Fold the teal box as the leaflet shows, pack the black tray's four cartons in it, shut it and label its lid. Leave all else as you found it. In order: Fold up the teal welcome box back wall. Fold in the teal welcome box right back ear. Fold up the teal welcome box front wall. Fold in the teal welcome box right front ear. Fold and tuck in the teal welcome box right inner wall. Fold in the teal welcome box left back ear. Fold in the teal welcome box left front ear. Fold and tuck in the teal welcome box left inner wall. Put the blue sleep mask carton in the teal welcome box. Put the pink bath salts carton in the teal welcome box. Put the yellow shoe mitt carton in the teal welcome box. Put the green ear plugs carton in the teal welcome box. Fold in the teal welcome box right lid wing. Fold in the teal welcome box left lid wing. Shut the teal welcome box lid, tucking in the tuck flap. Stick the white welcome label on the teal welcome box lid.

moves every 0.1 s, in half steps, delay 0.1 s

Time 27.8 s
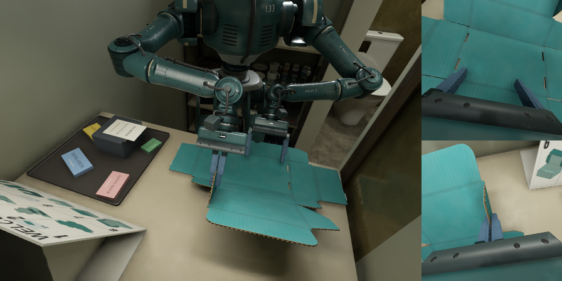C542 R505600333486575435402500522003e443555396 L548628375485572433402500521105e631579419

R525480595475496507500e504500499
R526496597477496507500e517510495
R526512597481498506500e529524492
R524528591485498504500e539532491
R521540581488498503500e541536492
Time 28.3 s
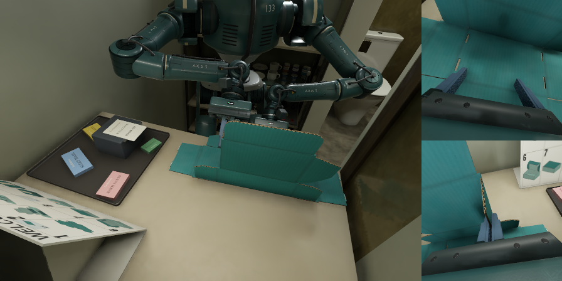C542 R511597358482553417402500522003e448559394 L548628375485572433402500521105e630579419

R520548569490498503500e540542495
R520552561494498502500e558506485
R517556553496498501500e583452472
R512554540498496501500e595432475
R508538521e559456487
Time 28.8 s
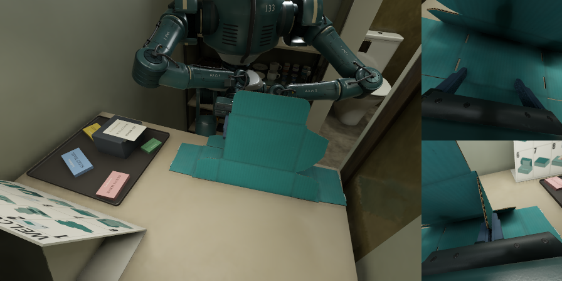C542 R515608375480540411402500522003e468555390 L548628375485572433402500521105e630579419

R504514501e511474495
R497482470518500497500
R491454440527500494515
R486448421534500494504
R483452413536500494512e415432522
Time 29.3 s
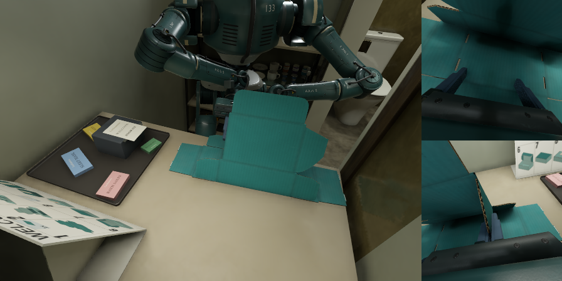C542 R514606371482549415402500521003e463546390 L548628375485572433402500521105e630579419

R483466411540500493500e428446525
R483478418545498489524
R477484450549494482500
R469484488550490471505
R458484527547484460500
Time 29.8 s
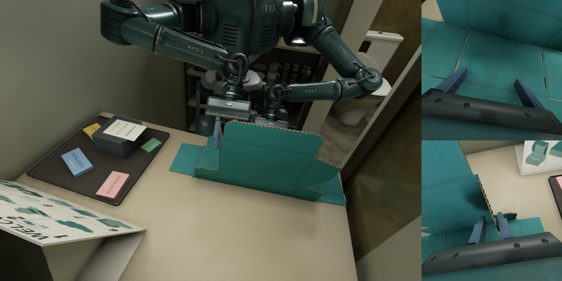C542 R508595351493583444402504518028e438534399 L548628375485572433402500521105e630579419

R449488546541482449487
R441506519538484443500
R435526477534488444483
R434540452532490445500
R441546446530492446500
